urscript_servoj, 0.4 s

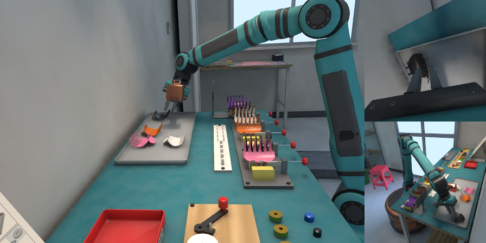R joints 58 10 100 17 51 -129, 507 -620 46, 38 -17 -91, -80 44 -41, 19. Camera 826 580 365, -29 -91 -29, -95 32 -5
servoj([1.0151, 0.1812, 1.7372, 0.3051, 0.8846, -2.2481])
rq_move(210)

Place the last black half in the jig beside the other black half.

servoj([1.0108, 0.1903, 1.7414, 0.3060, 0.8719, -2.2477])
